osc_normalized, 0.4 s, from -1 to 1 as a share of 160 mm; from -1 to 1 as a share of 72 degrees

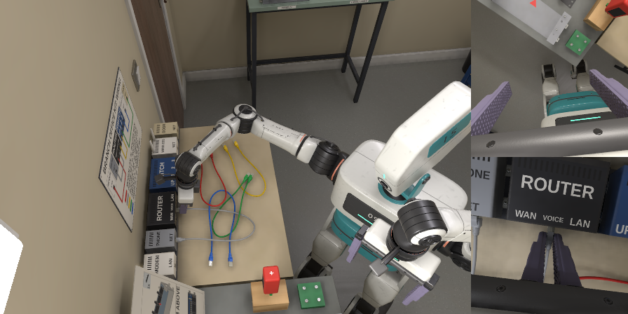R 453 -533 950, 15 -14 -98, -66 -75 0, 12. L 361 91 1260, 0 0 -100, 0 -100 0, 128. Base. Camera 764 77 2075, -42 -44 -79, -69 73 -4

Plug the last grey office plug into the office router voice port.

[0.016, -0.014, -0.001, 0.009, 0.007, -0.005, 1.00, 0.000, 0.000, 0.000, 0.000, 0.000, 0.000, -1.00, 0.000, 0.000, 0.000]
